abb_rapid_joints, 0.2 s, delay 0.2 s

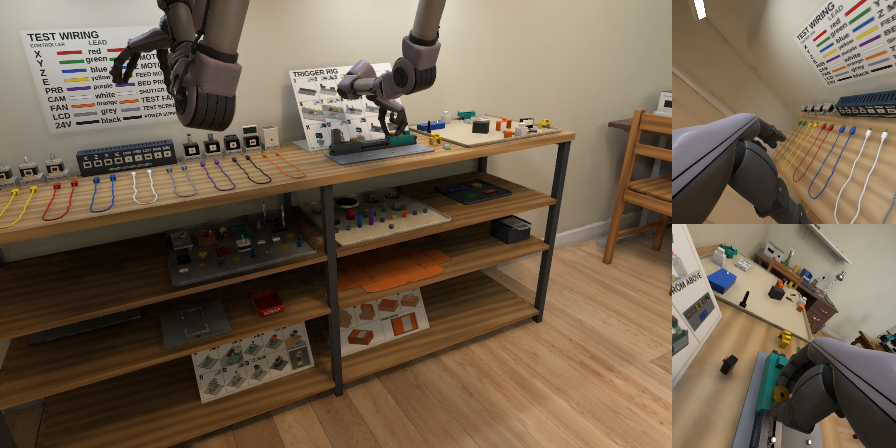R joints 17 7 68 -26 -103 117, 435 -429 910, 1 0 -100, -53 -85 0, 19, tips 15 30 124, 22 65 125, 5 64 125, -12 42 56, -28 40 50. L joints 10 16 130 155 106 -143, 472 334 1140, 12 23 -97, -62 -74 -25, 96, tips 15 12 123, 26 -105 124, 5 -106 125, -16 -106 122, -40 -102 103. Torso joints 701. Base. Camera -711 622 1236, 75 -52 -39, -59 -81 -5
T_ROB_R: MoveAbsJ [17.2,6.7,68.1,-26.1,-102.9,117.1], vmax, fine, tool0;
T_ROB_R: g_MoveTo 18.8;
T_ROB_R: Set_thumb [14.8,30.4,123.7];
T_ROB_R: Set_index [22.0,64.6,124.8];
T_ROB_R: Set_middle [5.0,63.7,125.2];
T_ROB_R: Set_ring [-11.7,42.3,55.9];
T_ROB_R: Set_little [-27.8,40.5,50.5];
T_ROB_L: MoveAbsJ [10.2,16.4,130.2,155.0,106.0,-143.5], vmax, fine, tool0;
T_ROB_L: g_MoveTo 96.0;
T_ROB_L: Set_thumb [15.0,12.0,123.1];
T_ROB_L: Set_index [25.9,-105.4,124.4];
T_ROB_L: Set_middle [5.0,-106.2,125.3];
T_ROB_L: Set_ring [-16.1,-106.3,121.7];
T_ROB_L: Set_little [-39.7,-102.0,103.2];
Set_torso [701.2];
Set_base [0.0,0.0,0.0];

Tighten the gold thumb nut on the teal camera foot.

T_ROB_R: MoveAbsJ [16.8,6.7,68.8,-27.0,-102.1,114.6], vmax, fine, tool0;
T_ROB_R: g_MoveTo 5.2;
T_ROB_R: Set_thumb [15.1,31.0,123.7];
T_ROB_R: Set_index [22.1,64.8,124.8];
T_ROB_R: Set_ring [-11.6,42.4,55.8];
T_ROB_R: Set_little [-27.4,39.8,51.0];
Set_base [0.0,-0.3,0.0];
